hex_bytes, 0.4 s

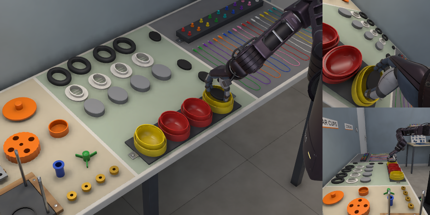R 163 1010 1180, 0 100 0, -64 0 77, 55, tips 12 5 104, 20 71 105, 5 74 106, -8 34 51, -18 34 46. Base. Camera 1061, -1 67 74, 100 1 0

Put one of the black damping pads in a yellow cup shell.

8008008008008008003988007E380080184080180082B8018017FE81D7FD7F3818800800800
